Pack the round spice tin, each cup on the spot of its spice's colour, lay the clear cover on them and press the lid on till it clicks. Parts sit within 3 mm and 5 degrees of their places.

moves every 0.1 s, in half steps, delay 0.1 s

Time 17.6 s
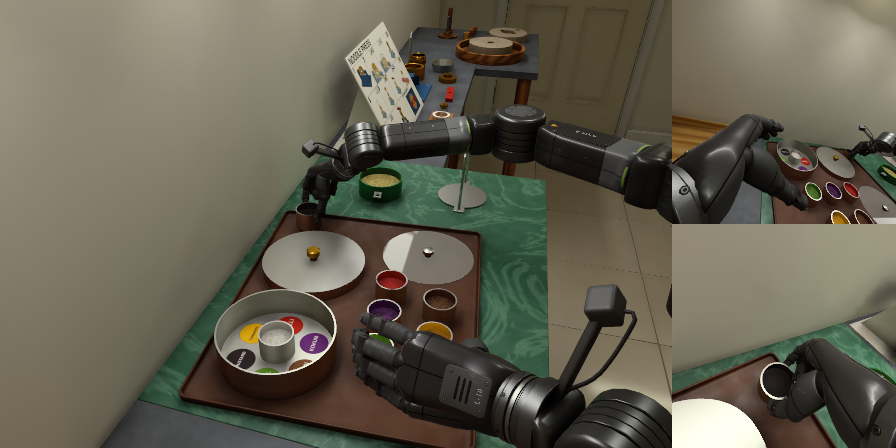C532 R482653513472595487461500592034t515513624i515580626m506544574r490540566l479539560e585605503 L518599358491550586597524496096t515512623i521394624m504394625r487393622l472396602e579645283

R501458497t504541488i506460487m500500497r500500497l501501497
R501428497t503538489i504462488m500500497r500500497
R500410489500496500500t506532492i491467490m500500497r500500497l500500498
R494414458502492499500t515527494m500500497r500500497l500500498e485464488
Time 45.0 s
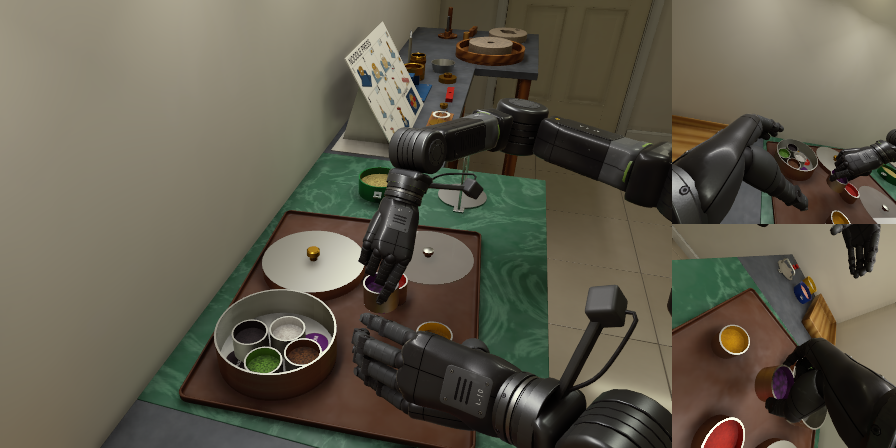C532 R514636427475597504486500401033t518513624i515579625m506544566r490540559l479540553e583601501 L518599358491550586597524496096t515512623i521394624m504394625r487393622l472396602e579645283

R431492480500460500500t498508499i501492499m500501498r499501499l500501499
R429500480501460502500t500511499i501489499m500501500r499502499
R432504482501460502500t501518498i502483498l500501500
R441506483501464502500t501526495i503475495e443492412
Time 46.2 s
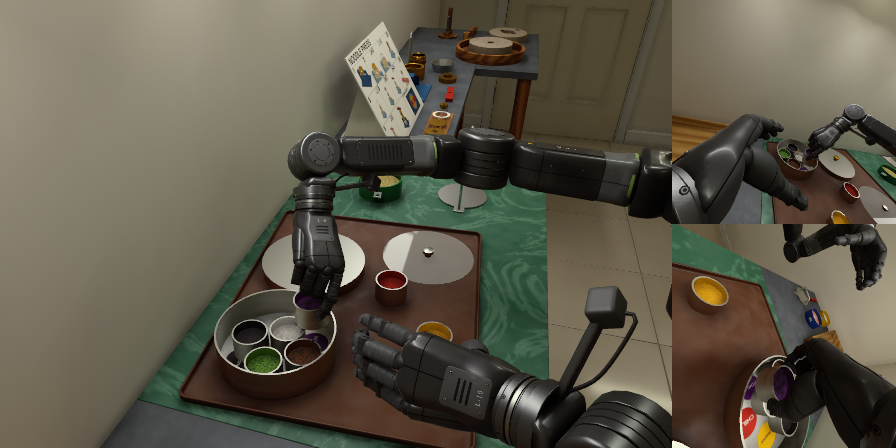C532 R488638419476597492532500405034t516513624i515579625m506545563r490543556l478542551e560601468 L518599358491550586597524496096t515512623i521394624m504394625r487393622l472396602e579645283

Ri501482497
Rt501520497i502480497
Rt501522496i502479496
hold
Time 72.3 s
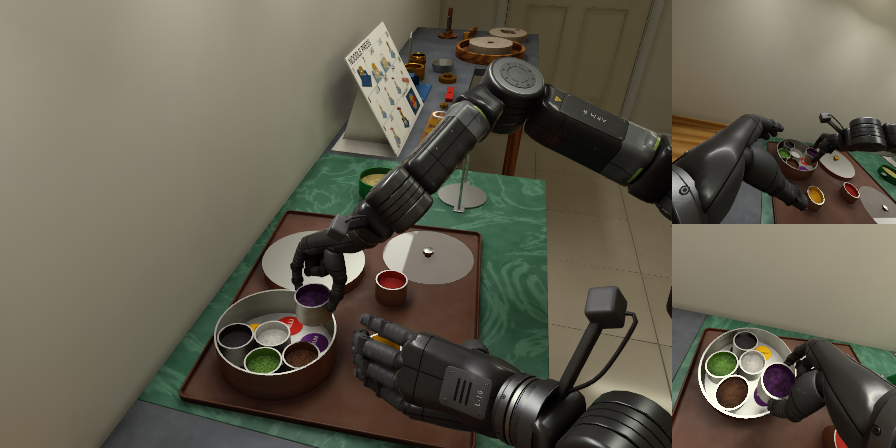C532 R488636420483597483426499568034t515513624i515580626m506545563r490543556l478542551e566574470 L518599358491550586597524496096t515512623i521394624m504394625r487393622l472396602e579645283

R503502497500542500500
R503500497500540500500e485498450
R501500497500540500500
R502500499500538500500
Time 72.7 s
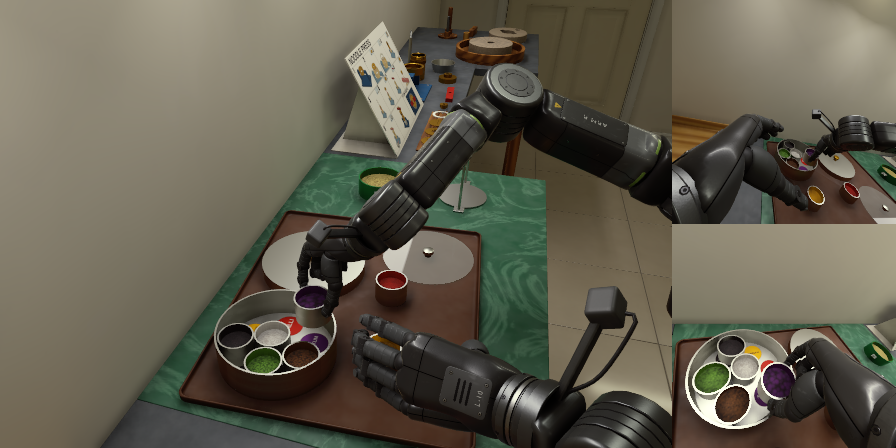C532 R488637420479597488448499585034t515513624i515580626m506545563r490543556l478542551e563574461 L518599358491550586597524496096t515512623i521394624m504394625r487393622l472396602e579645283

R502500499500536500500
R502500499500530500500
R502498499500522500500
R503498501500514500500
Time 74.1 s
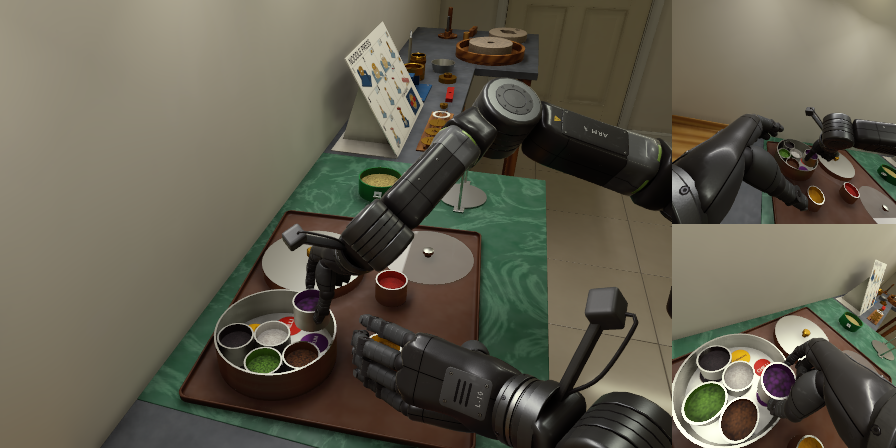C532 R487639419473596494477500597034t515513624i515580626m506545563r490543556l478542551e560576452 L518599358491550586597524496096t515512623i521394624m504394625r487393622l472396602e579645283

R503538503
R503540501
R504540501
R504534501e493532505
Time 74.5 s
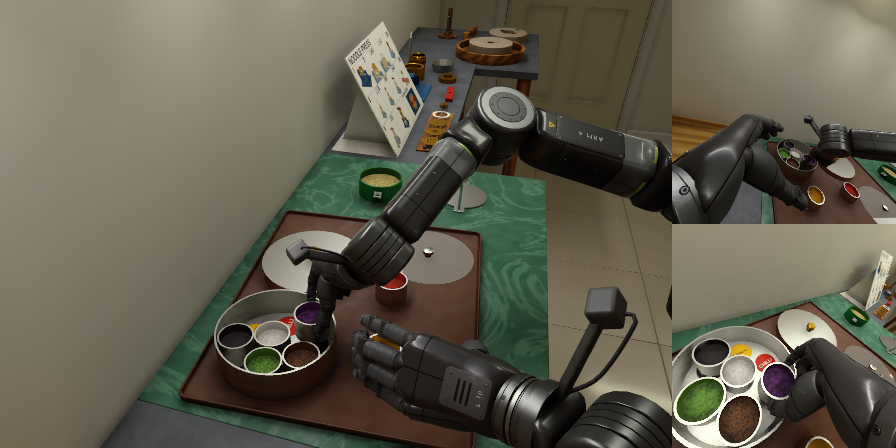C532 R487647420473596493477501597034t515513624i515580626m506545563r490543556l478542551e559580454 L518599358491550586597524496096t515512623i521394624m504394625r487393622l472396602e579645283

R503526501
R503518503
hold
R503502501
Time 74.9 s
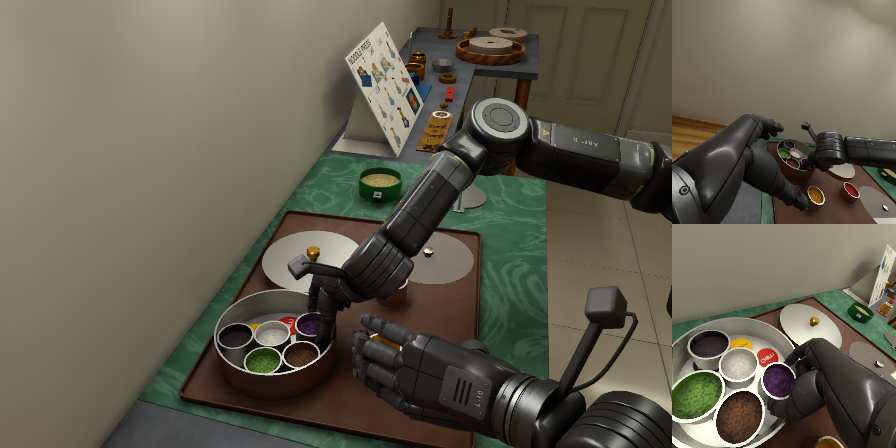C532 R488652420473596493477501597034t515513624i515580626m506545563r490543556l478542551e558585454 L518599358491550586597524496096t515512623i521394624m504394625r487393622l472396602e579645283

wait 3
Rt501515498i501485498
Rt500505500i500495500
Rt500499500i500501500
Rt500499500i500501500
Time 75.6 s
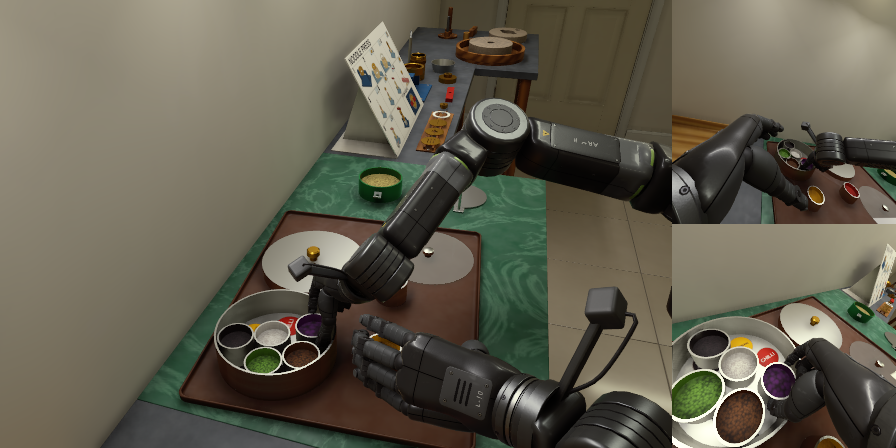C532 R488652420473596493477501597035t515513624i515580626m506545563r490543556l478542551e558585454 L518599358491550586597524496096t515512623i521394624m504394625r487393622l472396602e579645283

Rt500499500i500502500
Rt500498500i500502500
Rt500496500i500504500
Rt500497500
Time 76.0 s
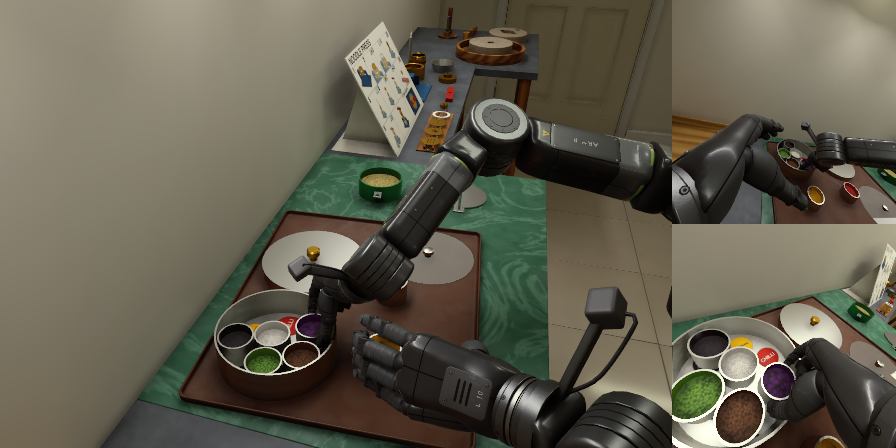C532 R488652420473596493477501597040t515509625i515584626m506545563r490543556l478542551e558585454 L518599358491550586597524496096t515512623i521394624m504394625r487393622l472396602e579645283

Ri500502500m500499505r500498503l501498502
Rt501500500m500498507r500499503l500499502
Rt500501500m500498507r500498506l501498505
Rm500500506r500499505l500499504
R503496501m500500504r500500504
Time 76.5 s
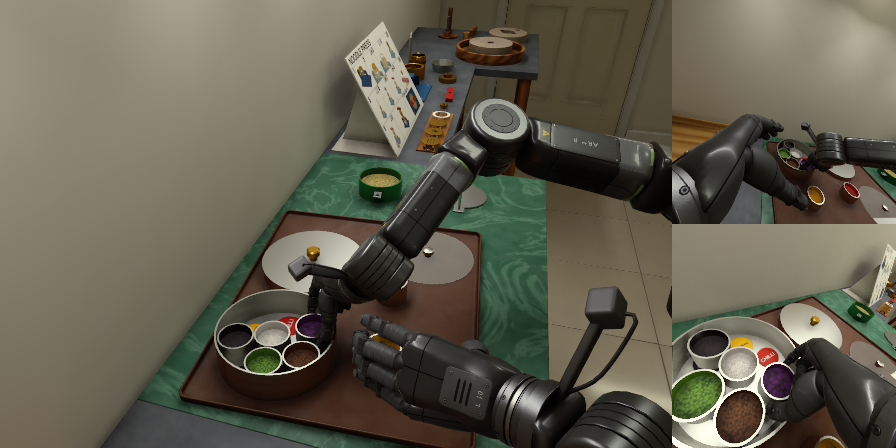C532 R488652420473596493477501597042t515508625i515585626m506543569r490541560l478540554e558585454 L518599358491550586597524496096t515512623i521394624m504394625r487393622l472396602e579645283

R503480501m500500503r500500502l500500502
R503460501r500500502
R503450503m500500501l501500502
R503454503r500500502
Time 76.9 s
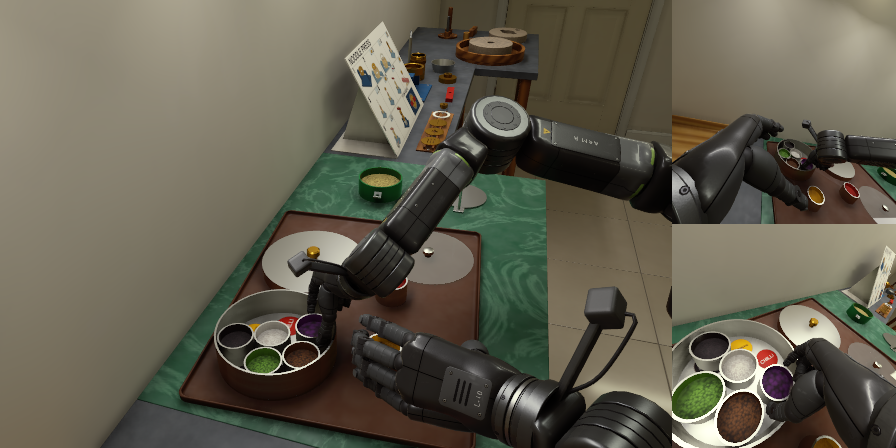C532 R487649420473596493477501597041t515508625i515585626m506543574r490541564l478539557e558583454 L518599358491550586597524496096t515512623i521394624m504394625r487393622l472396602e579645283

R503470501r500499501
Rl500500501
R501496502
hold
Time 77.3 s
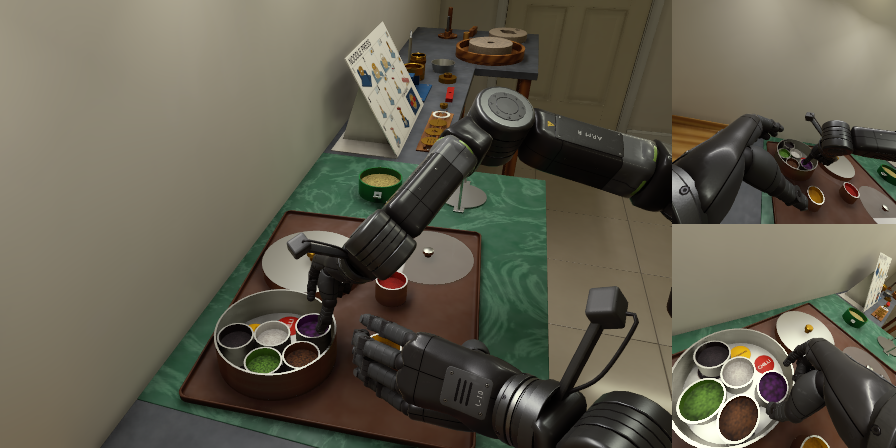C532 R488643420473596493477501597041t515508625i515585626m506543574r490540566l479539559e559581455 L518599358491550586597524496096t515512623i521394624m504394625r487393622l472396602e579645283

hold
hold
R498498501501490502500t500501500i500499500
R494498500503480501500t500507500i500493500
R489498500502470499500t500511500i500490500
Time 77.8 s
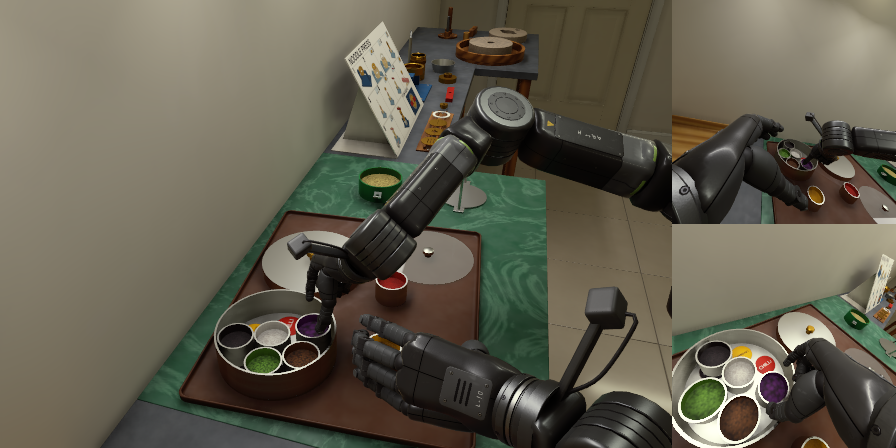C532 R487643420473596492473500596040t515509625i515585626m506543574r490540566l479539559e559581455 L518599358491550586597524496096t515512623i521394624m504394625r487393622l472396602e579645283

R487498498502464499500t500510500i500489500e507492519
R484496497502460499500t500509500i500488500
R484496497504460499500t500509500i501487500
R484498497503458497500t500510500
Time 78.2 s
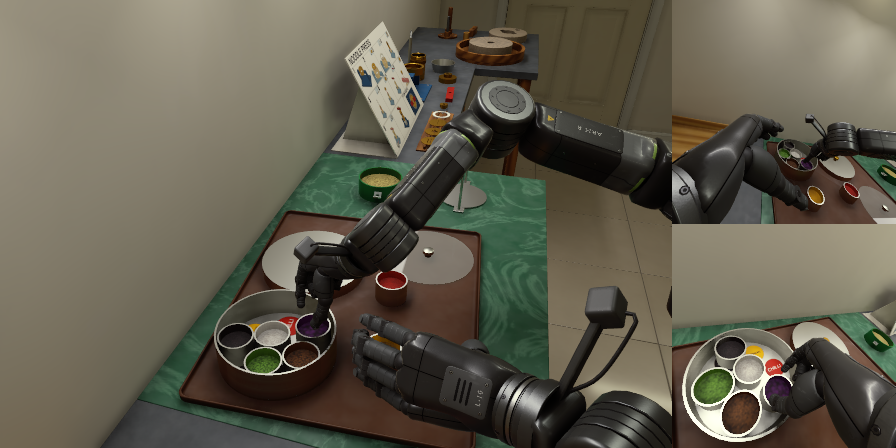C532 R484643419476596488451499587021t515521625i515571626m506543574r490540566l479539559e560579459 L518599358491550586597524496096t515512623i521394624m504394625r487393622l472396602e579645283

R484500497503458497500t500510500i500493500
R484498497502460499500t501510497i501487496m500500499r500500499l500500499
R484496497502460499500t500501500i500497500m500500501r499500500l500499500
R484496497502460499500t500503499i500496499m500500501
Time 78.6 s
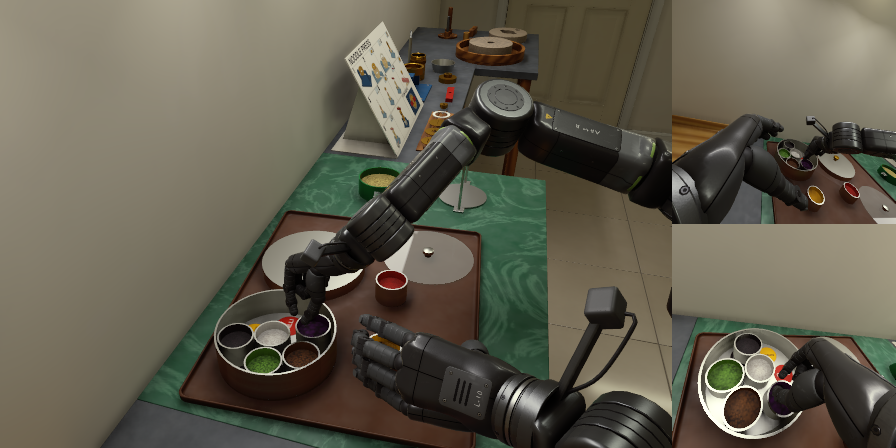C532 R481643418481597484430498571001t515534623i516557624m506543574r490540565l479539559e561581463 L518599358491550586597524496096t515512623i521394624m504394625r487393622l472396602e579645283

R484498497502460499500t501516495i502486495m500500498r500501498l500500499e504506518
R484498497502460499500t500501500i500503500m500501500r500501500l501500500e502504512
R482496496502460499500i499508502r500500501
R482494498503460501500m500500501
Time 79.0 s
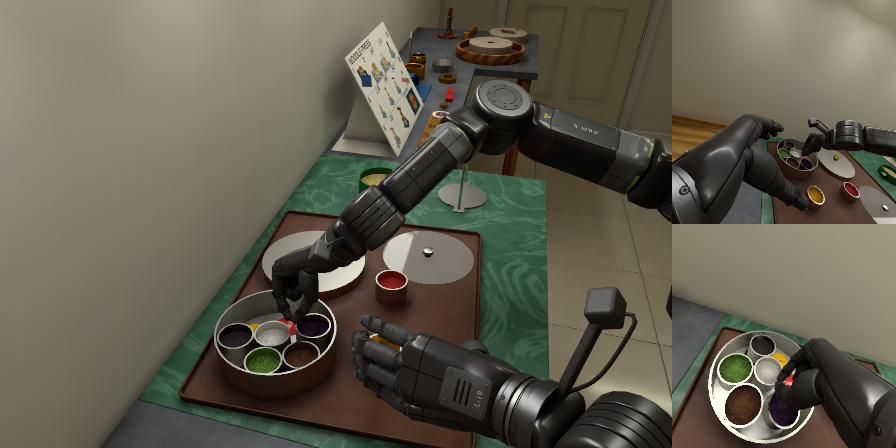C532 R478643417487597482413498550000t515538623i516555624m506544574r490540565l479539559e562582467 L518599358491550586597524496096t515512623i521394624m504394625r487393622l472396602e579646283

R484500497504460499500t500497501
R484498497504460499500
R483498495504458499500
R483498495502458499500
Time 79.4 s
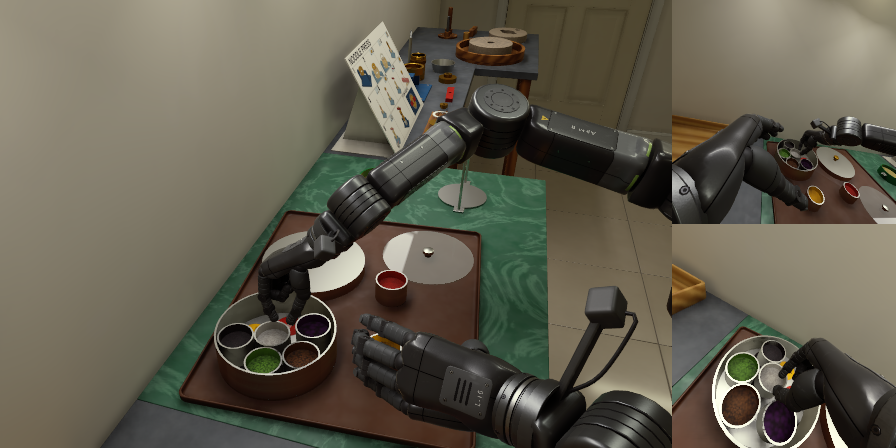C532 R474643416493598481403498525004t515533624i516561625m506544574r490540566l479539559e562584469 L518599358491550586597524496096t515512623i521394624m504394625r487393622l472396602e579645283

R483500495502460499500
R486500496502462499500
R488504496502464499500
R490508497502472499500
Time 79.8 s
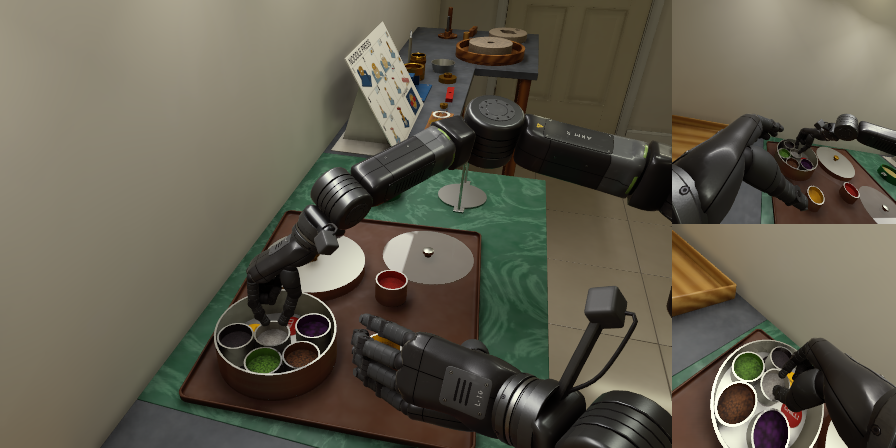C532 R471644415499598482400499499004t515533624i516561625m506544574r490540566l479539559e562589469 L518599358491550586597524496096t515512623i521394624m504394625r487393622l472396602e579645283

R493510498502482499500
hold
hold
hold
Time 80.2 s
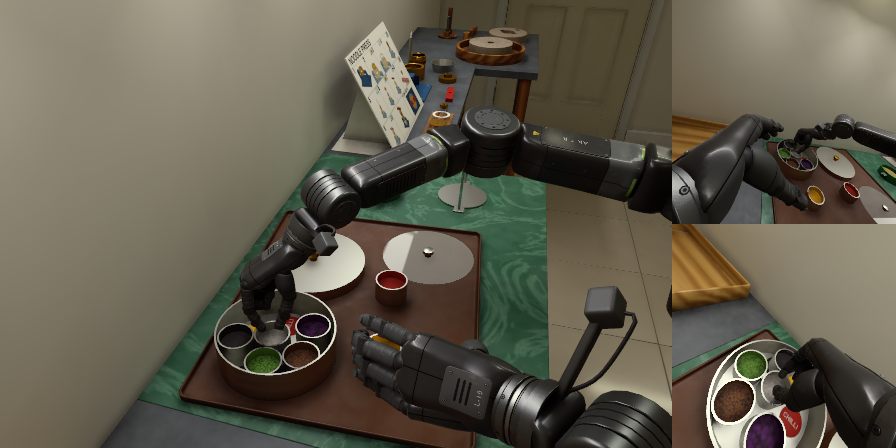C532 R470645414502598483401500488004t515533624i516561625m506544574r490540566l479539559e560593467 L518599358491550586597524496096t515512623i521394624m504394625r487393622l472396602e579645283

hold
R503498501
R503504501500498500500
R501516504e499504498
R502524506
R501526504
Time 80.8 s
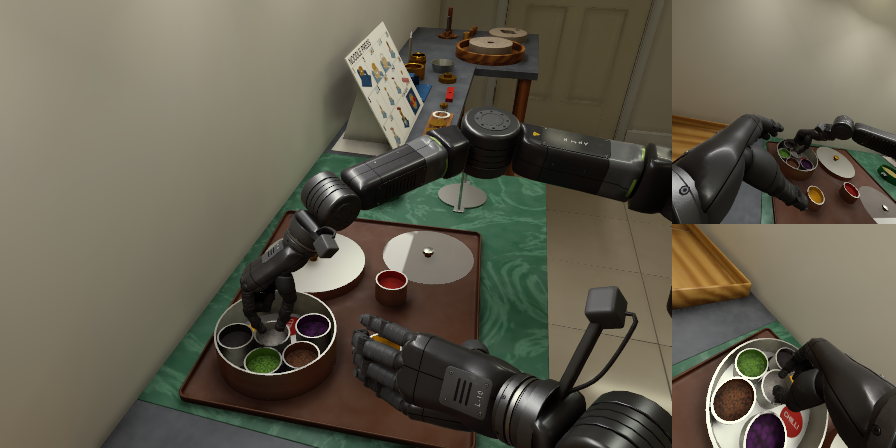C532 R470648415502598483401500487004t515533624i516561625m506544574r490540566l479539559e560593467 L518599358491550586597524496096t515512623i521394624m504394625r487393622l472396602e579645283

R503518501
hold
hold
hold
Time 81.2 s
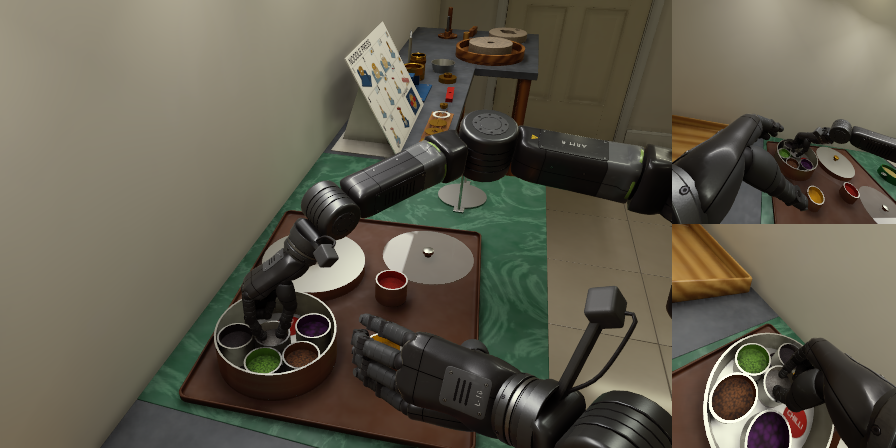C532 R470651415502598483401500487004t515533624i516561625m506544574r490540566l479539559e560595467 L518599358491550586597524496096t515512623i521394624m504394625r487393622l472396602e579645283

Rt500497500i499503500
Rt500496500i499504500
hold
R503498501
Ri500503500
hold
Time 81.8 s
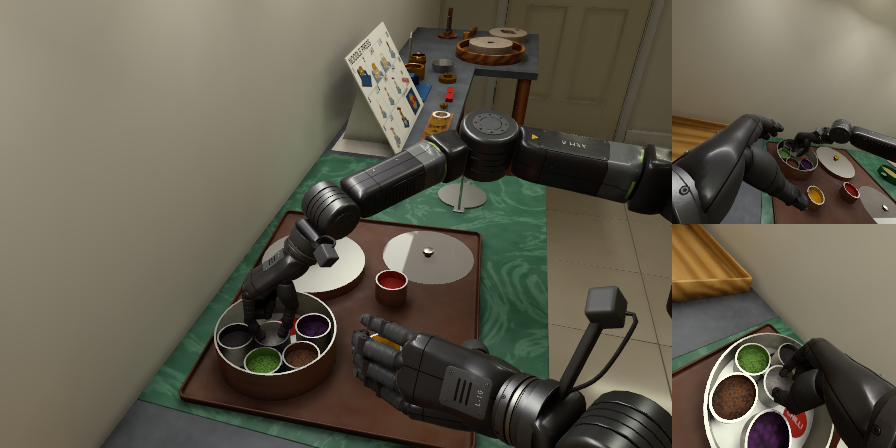C532 R470651415502598483401500487008t515530624i515563625m506544574r490540566l479539559e560595468 L518599358491550586597524496096t515512623i521394624m504394625r487393622l472396602e579645283

R503498501
R505498502i499503501
R509498501t500498501i499504501
R509498501
R509498501
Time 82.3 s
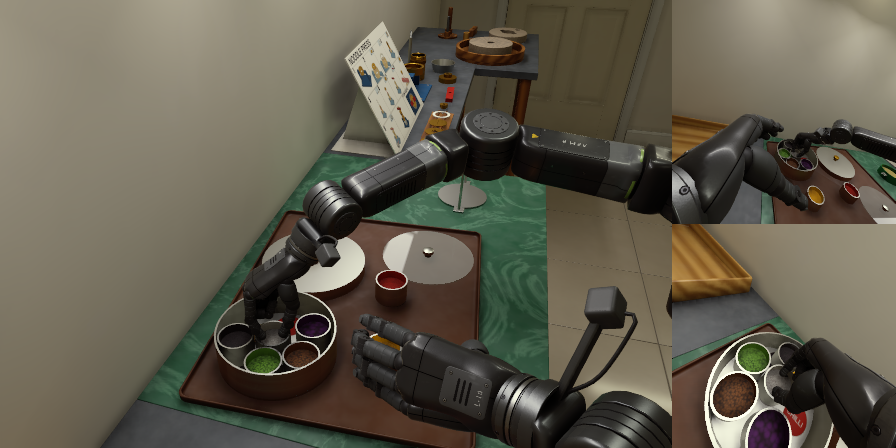C532 R470651415502598483401500487008t515531624i515564625m506544574r490540566l479539559e560594468 L518599358491550586597524496096t515512623i521394624m504394625r487393622l472396602e579645283

R507498502t499496501
hold
hold
Rt499495500
Rt500495500
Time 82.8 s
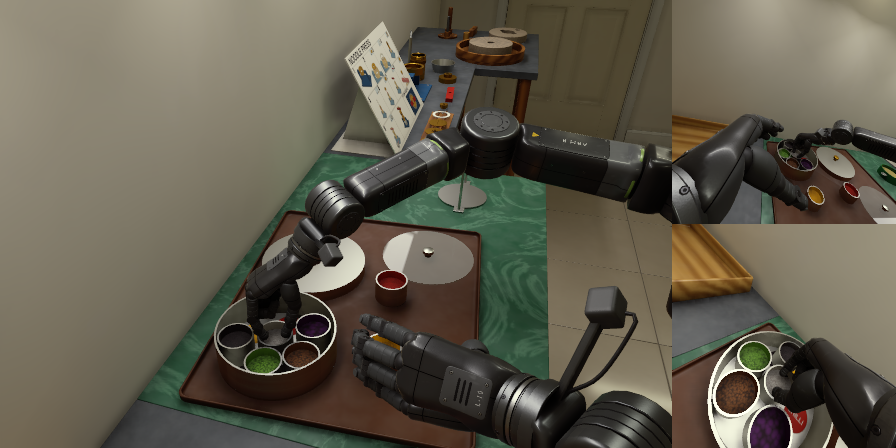C532 R471651415502598483401500487009t515530624i515564625m506544574r490540566l479539559e561594469 L518599358491550586597524496096t515512623i521394624m504394625r487393622l472396602e579645283

hold
Ri499504501
Rt500495501
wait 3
Rt499494501
hold
Ri499505500
R504500501
R506500500
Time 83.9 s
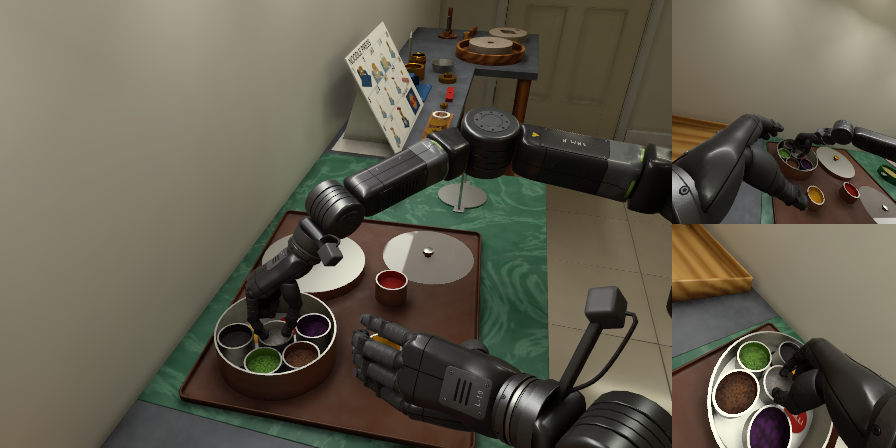C532 R471651415502598483401500487009t515529624i515564625m506544574r490540566l479539559e561594469 L518599358491550586597524496096t515512623i521394624m504394625r487393622l472396602e579645283

hold
hold
Ri499506501
Rt500493501
Ri499506502
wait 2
Rt500493502i499506501
hold
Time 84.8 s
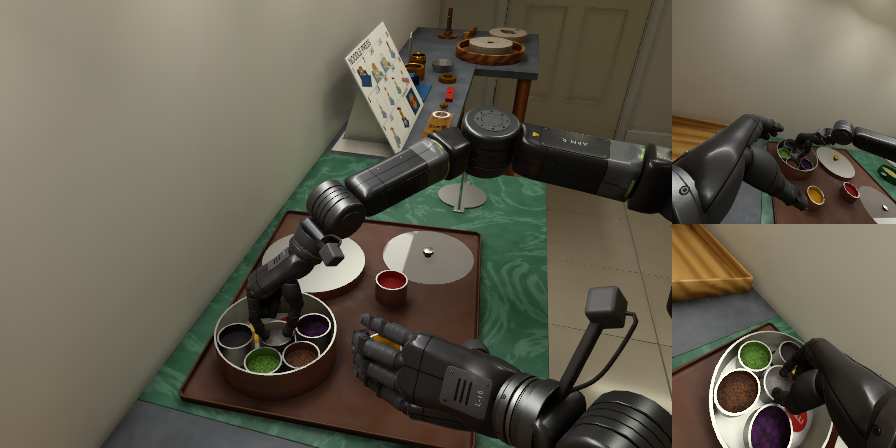C532 R471651415502598483401500487009t515529624i515564626m506544574r490540566l479539559e561594469 L518599358491550586597524496096t515512623i521394624m504394625r487393622l472396602e579645283

hold
Rt500501500i500499500
Rt501510497i502490497m500500499r500500499
Rt502522492i504478492m500500497r500500497l500500498
Rt503527489i505474488l501500497
Rt502517493i503484493m500500497r500500497
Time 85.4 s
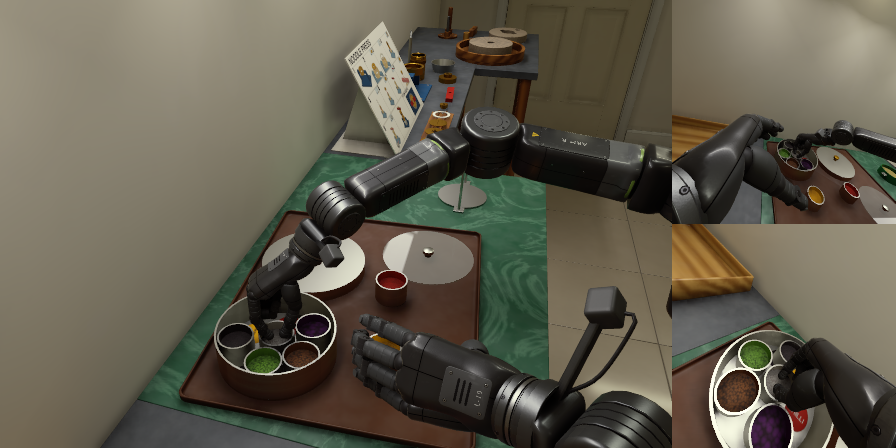C532 R471651415502598483401500487000t516540622i517553623m506544573r490540565l479539559e561594469 L518599358491550586597524496096t515512623i521394624m504394625r487393622l472396602e579645283

Rt499491503i498509503m500500503r500500502l500500502
Rt500501500i500500501m500500501r500501501l500501501
Rt500492503i499509503m500500502r500500502l500500502
R503496501t500494502i499506502m500500501r500500502l500500501
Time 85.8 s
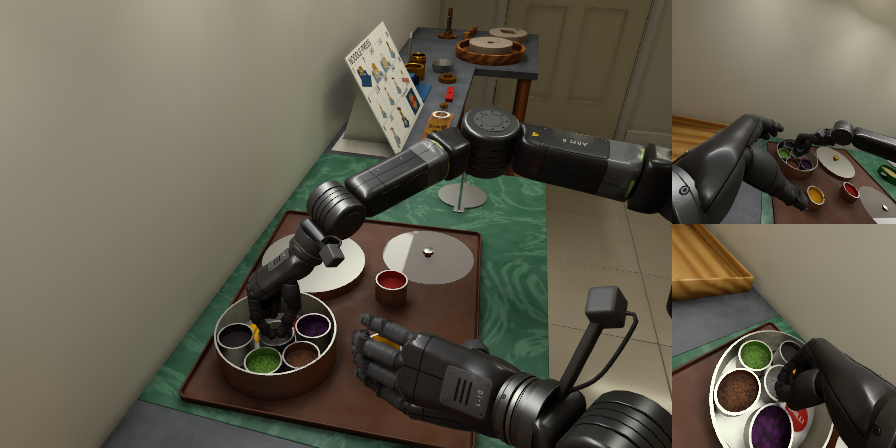C532 R472651415502598483401500487000t515539622i516555624m506544573r490540565l479539558e561594469 L518599358491550586597524496096t515512623i521394624m504394625r487393622l472396602e579645283

R503482501
R503466501500502500500r500500501
R500462500498510501500
R498470501496520501500
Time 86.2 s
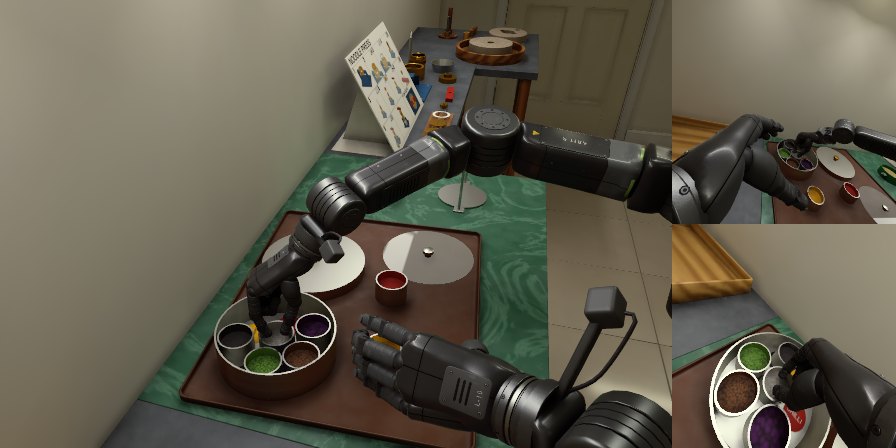C532 R471648415502598483401500487004t515533624i516560625m506544574r490540566l479539559e561593470 L518599358491550586597524496096t515512623i521394624m504394625r487393622l472396602e579645283

R489480500496528501500
R483486500494534502500
R477490500494538502500
R477494500494540502500
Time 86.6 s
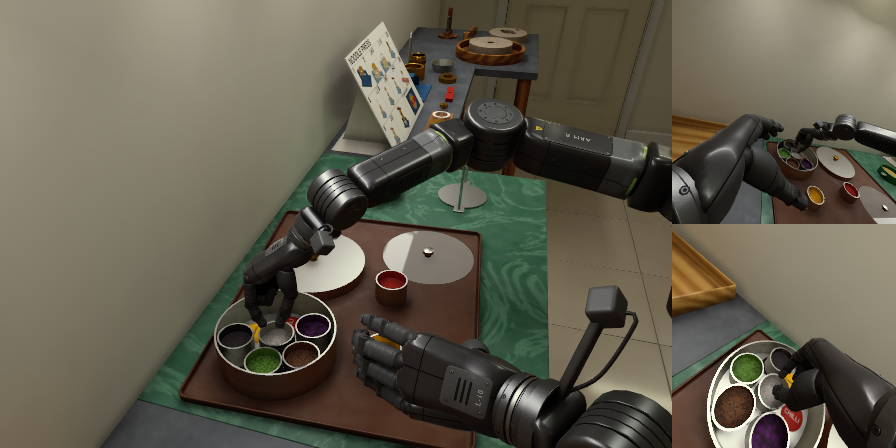C532 R469644415498598480400499504004t515533624i516560626m506544574r490540566l479539559e561590468 L518599358491550586597524496096t515512623i521394624m504394625r487393622l472396602e579645283

R477496500494540502500e488492460
R476498498494540502500e488494455
R474498499494540502500e489498451
R476500498494540502500
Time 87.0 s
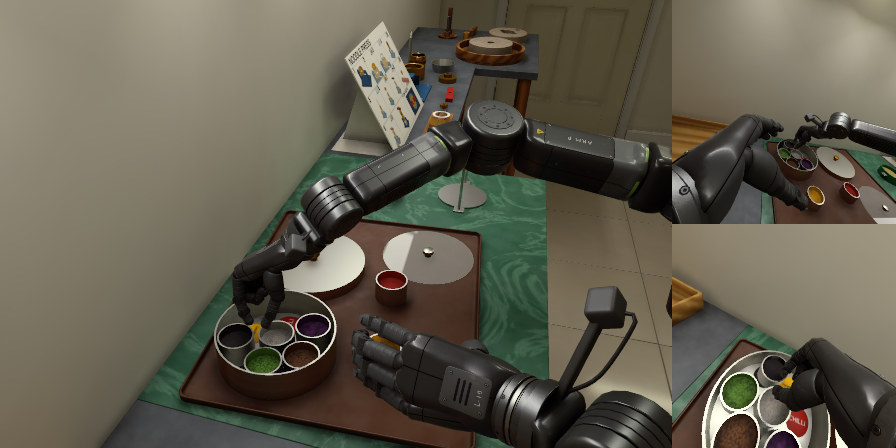C532 R464644415491597477405499530004t515533624i516560626m506544574r490540566l479539559e559588461 L518599358491550586597524496096t515512623i521394624m504394625r487393622l472396602e579645283

R477500500494542502500
R477502500494540502500
R479506501494538502500
R483512500495536504500
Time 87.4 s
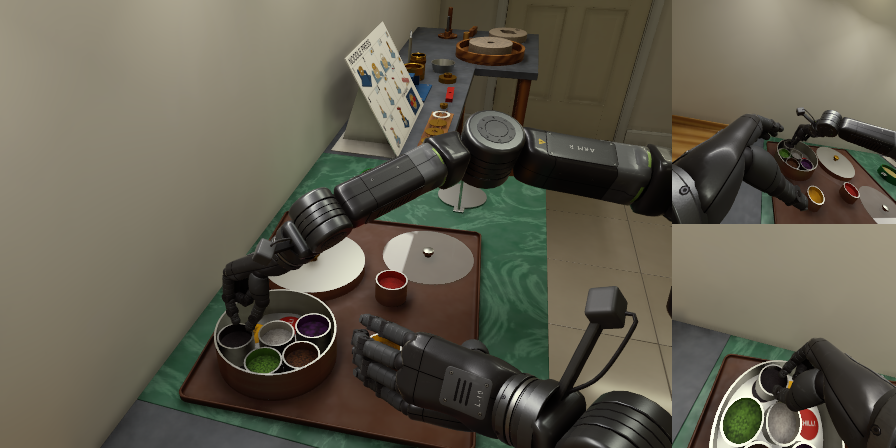C532 R459644414484596477416499555004t515533624i516560626m506544574r490540566l479539559e557590451 L518599358491550586597524496096t515512623i521394624m504394625r487393622l472396602e579645283

R492514501497528503500
R496514501498518501500
R501508502
hold
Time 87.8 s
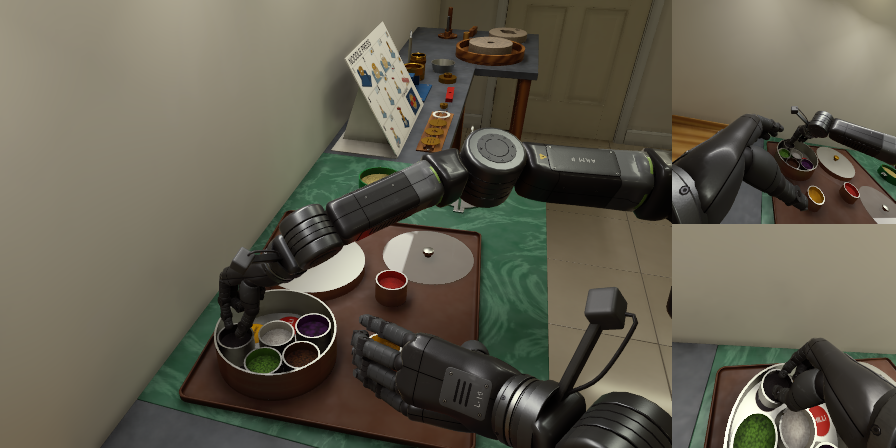C532 R456647414479595478428500570004t515533624i516560626m506544574r490540566l479539559e555593443 L518599358491550586597524496096t515512623i521394624m504394625r487393622l472396602e579645283

hold
R503498503
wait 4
R503498503
hold
hold
hold
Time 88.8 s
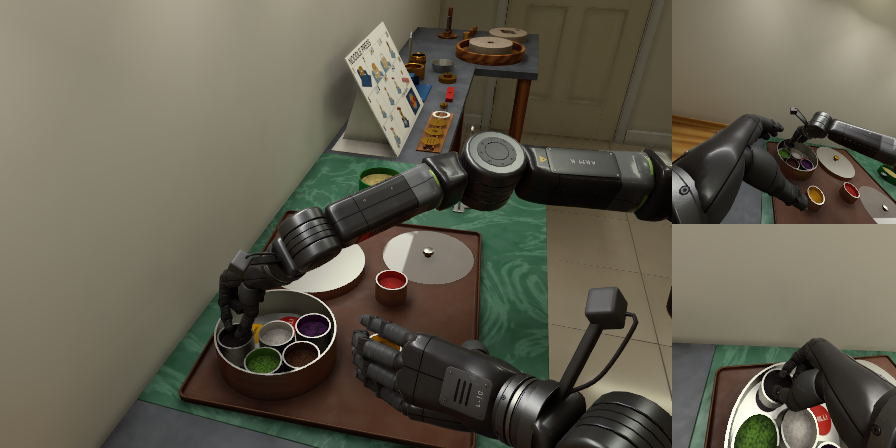C532 R455647414479595478429500570004t515533624i516560626m506544574r490540566l479539559e555594442 L518599358491550586597524496096t515512623i521394624m504394625r487393622l472396602e579645283

R503506503
R503514503
R503518503499500503500
R503512501
R503506501
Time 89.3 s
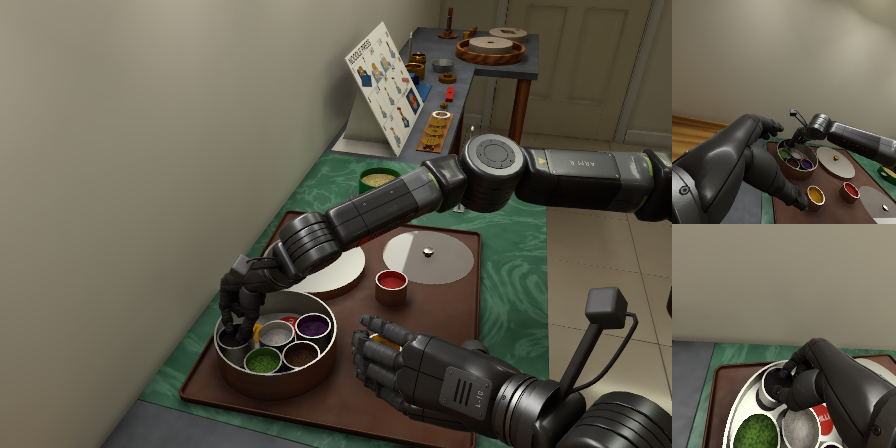C532 R456650414478595478429500570004t515533624i516560626m506544574r490540566l479539559e555595443 L518599358491550586597524496096t515512623i521394624m504394625r487393622l472396602e579645283

hold
hold
hold
Rt500496500i500504500
hold
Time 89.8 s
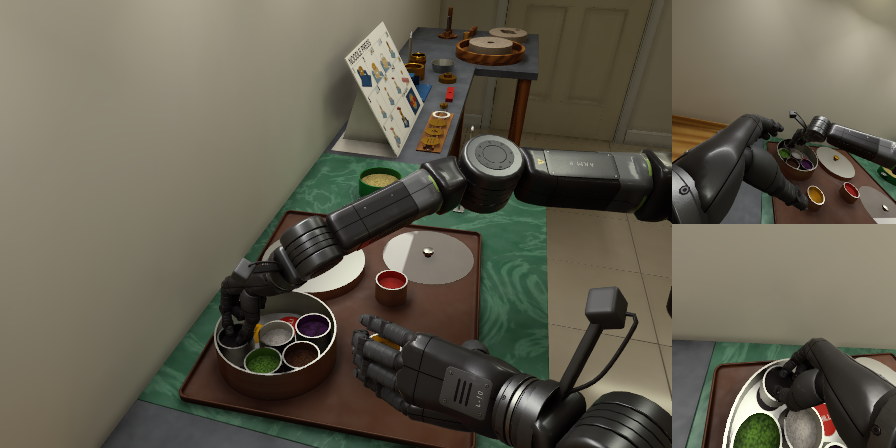C532 R455651414478595478429500570004t515533624i516561626m506544574r490540566l479539559e555595443 L518599358491550586597524496096t515512623i521394624m504394625r487393622l472396602e579645283

hold
Ri499502500
Rt500498500
Ri499502500
R504498501i499503500
R505498496t499497500
R507498491
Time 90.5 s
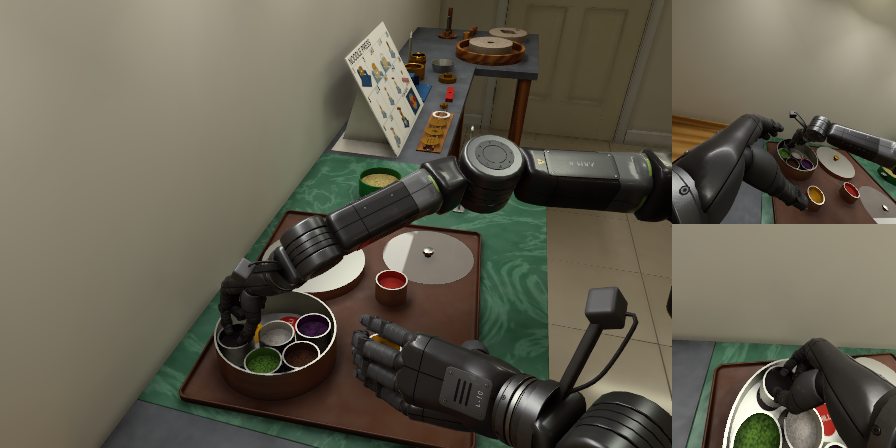C532 R456651414478595478429500570008t515530624i515563625m507544574r490540566l479539559e555595443 L518599358491550586597524496096t515512623i521394624m504394625r487393622l472396602e579645283

R509498488501500497500i499503501
R509498488t500496501
R507498491i499504501
R506498494
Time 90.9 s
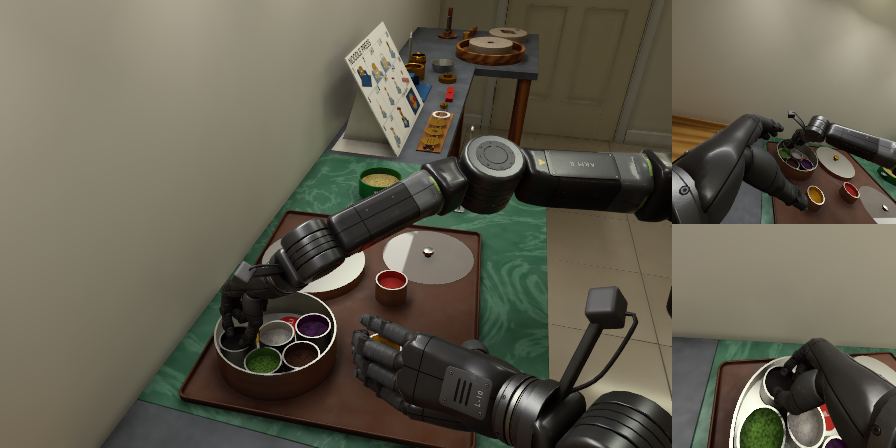C532 R457651412479595478429500570009t515530624i515564625m507544574r490540566l479539559e555595442 L518599358491550586597524496096t515512623i521394624m504394625r487393622l472396602e579645283

Rt500495501
hold
hold
R504498499
Rt500494502
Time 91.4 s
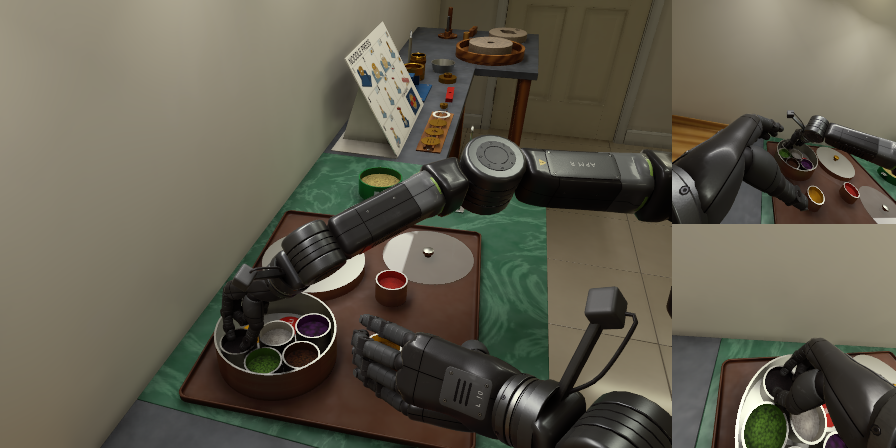C532 R457651411479595478429500570009t515530624i515564625m507544574r490540566l479539559e555595442 L518599358491550586597524496096t515512623i521394624m504394625r487393622l472396602e579645283

hold
hold
R502500499
Ri499505500
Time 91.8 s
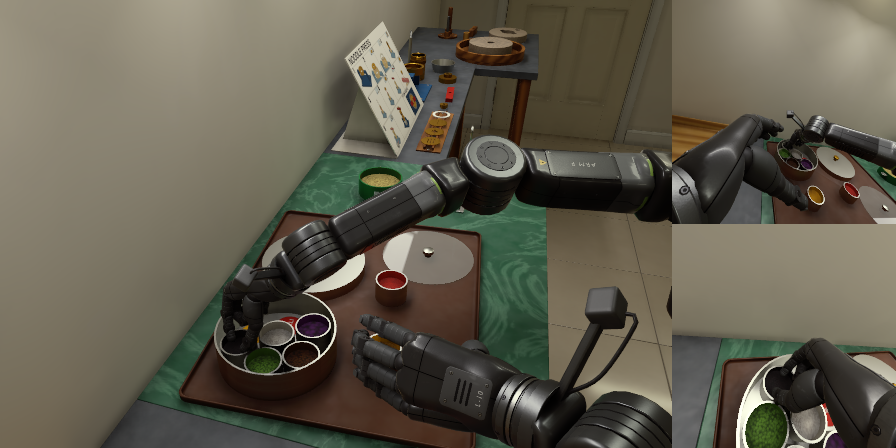C532 R457651410479595478429500570009t515529625i515564625m507544574r490540566l479539559e555595441 L518599358491550586597524496096t515512623i521394624m504394625r487393622l472396602e579645283

Rt499494500
hold
Ri499505501
R503500503
R502500506i499506501
Rt499493501i499506501
hold
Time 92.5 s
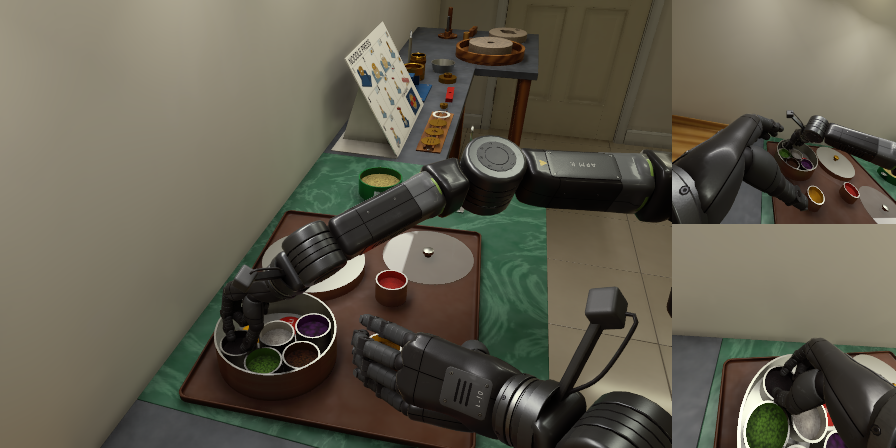C532 R457651410479595478429500570009t515529624i515564625m507544574r490540566l479539559e555595441 L518599358491550586597524496096t515512623i521394624m504394625r487393622l472396602e579645283

hold
Ri499507502
hold
hold
Ri499507501
hold
R501500504
Ri499508501
hold
hold
Rt499493501
hold
Ri498509501
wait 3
Rt499492502
hold
hold
Rt499500500i500501500
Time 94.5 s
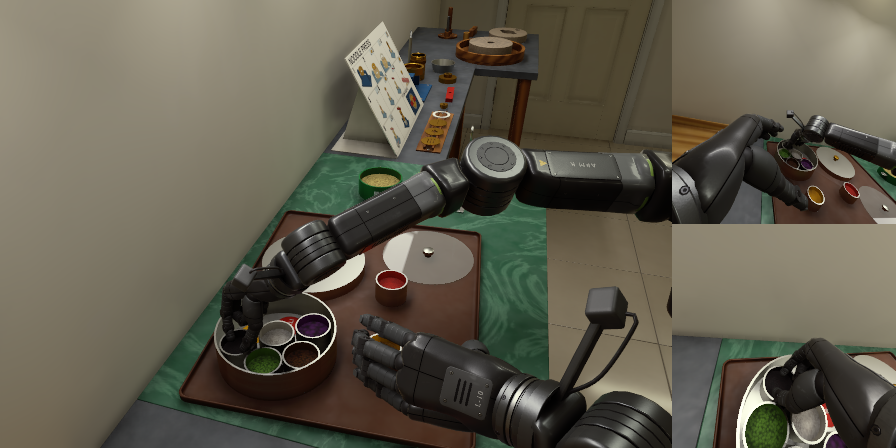C532 R457651411479595478429500570010t515529625i515564625m507544574r490540566l479539559e555595441 L518599358491550586597524496096t515512623i521394624m504394625r487393622l472396602e579645283

Rt502518494i503484495m500500499r500500498l500500499
Rt504532486i506470487m500500497r500500497l501500497
Rt505536482i507467482r500500497
Rt503524488i505478488m500500497r500500497l501501497
Rt500494502i499505502m500500502r500500502l500500502
